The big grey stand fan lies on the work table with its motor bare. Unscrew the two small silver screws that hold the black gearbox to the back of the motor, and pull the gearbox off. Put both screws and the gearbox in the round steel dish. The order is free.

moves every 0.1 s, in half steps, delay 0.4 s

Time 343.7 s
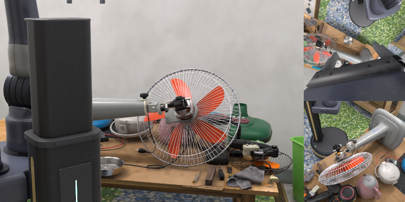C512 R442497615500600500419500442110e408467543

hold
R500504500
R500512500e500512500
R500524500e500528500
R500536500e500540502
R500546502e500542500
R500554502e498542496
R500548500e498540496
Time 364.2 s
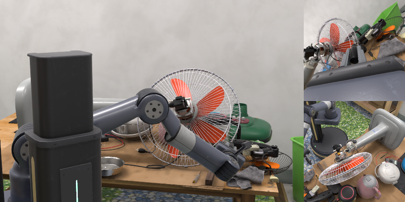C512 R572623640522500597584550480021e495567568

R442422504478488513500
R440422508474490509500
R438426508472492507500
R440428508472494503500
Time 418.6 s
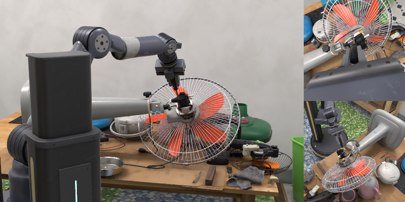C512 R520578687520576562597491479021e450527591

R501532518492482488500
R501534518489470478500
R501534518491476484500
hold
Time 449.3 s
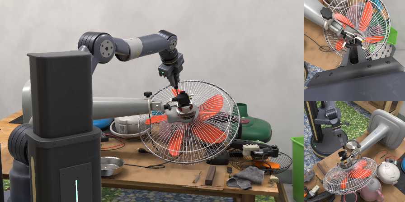C512 R521577692519580557575450544021e453532596

R498498498522588565500
R498498498515556541500
hold
R498498500500502502500
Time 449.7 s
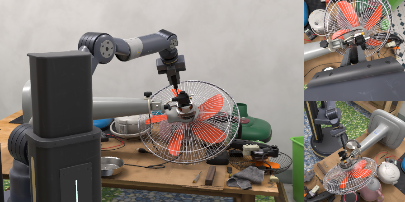C512 R520577692519580557597496474021e453532596

hold
R500498498500500500500
hold
R498498498
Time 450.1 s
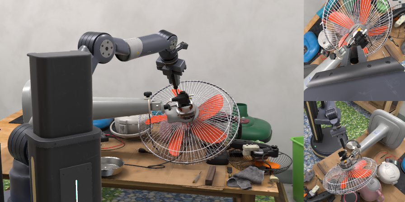C512 R520577692518580558586515452021e453532596

hold
hold
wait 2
R498502502
R498508504498494496500
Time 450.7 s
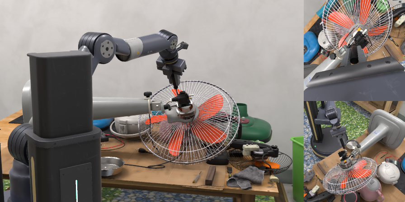C512 R520577692518580558586515452021e453532596

R500506504491462472500
R500506502482426445500
R500506502478408433500
R500506502476404429500
R500506504476404431500
R500506504476406431500
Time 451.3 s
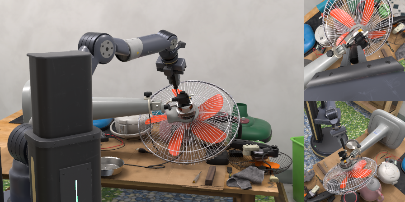C512 R520577692519580557597494477021e453532596

R500506502478406431500
R500506504476404431500
R500506504476404431500
R500506504476404429500
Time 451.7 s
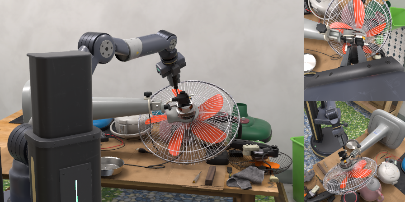C512 R520577692520580557572448547021e453532596

R500506504476404429500
R500506504476404431500
R500506504476404431500
R498506504476404429500
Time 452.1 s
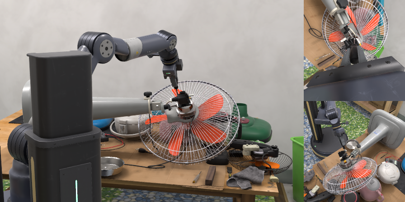C512 R520577692520579558492442581021e452532596

R498506504476406429500
R498506504476404429500
R500506504476404431500
R500508504476404429500
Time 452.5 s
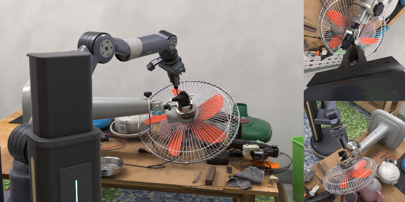C512 R520577692520579559419479555021e452532595

R500508504476404429500
R498508504476404429500
R500508502476406431500
R500508502476404429500
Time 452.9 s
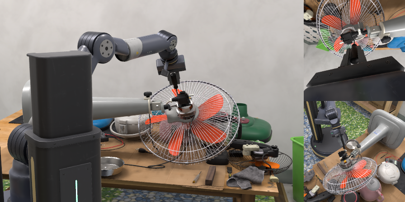C512 R520577692519579559406532487021e453532596

R500508502476404431500
R500508502476404429500
R500508502478406431500
R500508502478412435500
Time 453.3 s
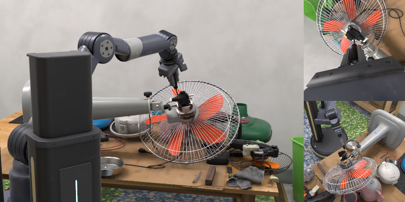C512 R520577692518579559464561429021e453532596

R500506504485444459500
R500506504495478484500
hold
hold
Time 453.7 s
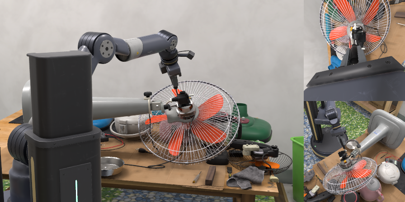C512 R520577692518579558547545424021e453532596

R498502500
R498498498502506504500
R498496498509540528500
R500496500518574555500
R500496500522592567500
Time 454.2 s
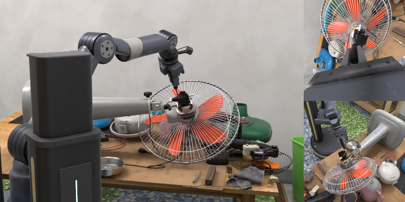C512 R520577692518580558557540428021e453532596

R500496500522594569500
R498496500522596569500
R498498498522594569500
R498498498524596569500
